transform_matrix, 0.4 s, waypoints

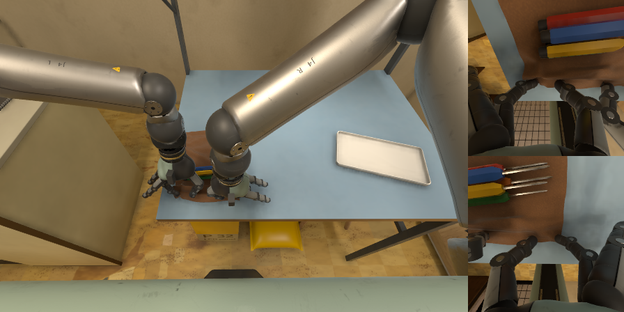R 377 9 18, 12 2 -99, 6 -100 -1, 28, tips 0 -23 145, 23 102 129, 0 22 146, -23 103 129. L 388 141 18, -21 0 -98, -8 -100 2, 27, tips 0 23 145, 23 -102 129, 0 -21 146, -23 -101 131. Base. Camera 126 0 574, 57 -1 -82, -1 -100 0
right matrix: 0.991 0.065 0.118 0.377 0.063 -0.998 0.021 0.009 0.119 -0.013 -0.993 0.018; gripper: 0.028; thumb: 0.000 -0.023 0.145; index: 0.023 0.102 0.129; middle: 0.000 0.022 0.146; ring: -0.023 0.103 0.129
left matrix: 0.975 -0.081 -0.207 0.388 -0.083 -0.997 0.000 0.141 -0.207 0.017 -0.978 0.018; gripper: 0.027; thumb: 0.000 0.023 0.145; index: 0.023 -0.102 0.129; middle: 0.000 -0.021 0.146; ring: -0.023 -0.101 0.131
base: 0.000 0.000 0.000

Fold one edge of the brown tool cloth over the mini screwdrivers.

right matrix: 0.991 0.064 0.118 0.377 0.062 -0.998 0.019 0.010 0.119 -0.012 -0.993 0.016; thumb: 0.000 -0.024 0.145; index: 0.023 0.103 0.129; middle: 0.000 0.021 0.147
left matrix: 0.974 -0.086 -0.208 0.387 -0.083 -0.996 0.023 0.139 -0.209 -0.005 -0.978 0.015; gripper: 0.030; thumb: 0.000 0.024 0.145; middle: 0.000 -0.024 0.147; ring: -0.023 -0.103 0.129
